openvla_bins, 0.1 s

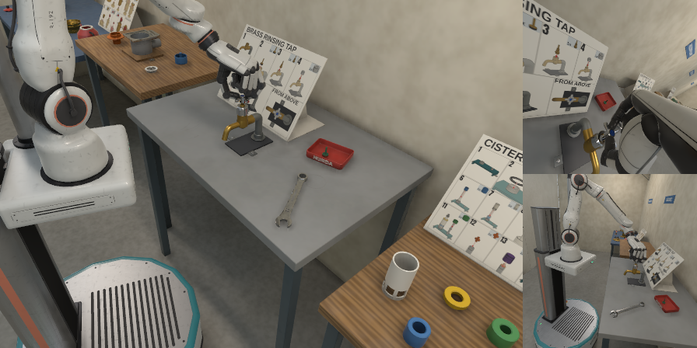R -57 -227 1181, 4 83 55, 99 3 -12, 4, tips 21 49 154, 25 83 156, 9 64 89, -14 60 79, -31 59 72. Base. Camera 1570, 4 -78 -62

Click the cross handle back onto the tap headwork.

128 128 128 128 128 128 0 128 127 129 128 128 128 128 128 128 128 128 128 128 128 128 128 128 128
